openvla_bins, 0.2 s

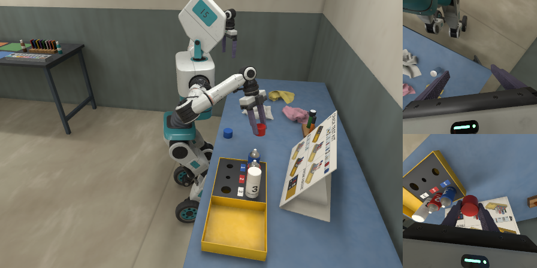R 265 -22 1240, 27 91 31, 74 -40 54, 50. L 192 -572 1932, 2 82 57, -42 -51 75, 128. Base. Camera 888, -1 -82 -57

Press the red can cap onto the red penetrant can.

115 137 111 130 143 142 97 128 128 128 128 128 128 255 128 128 128
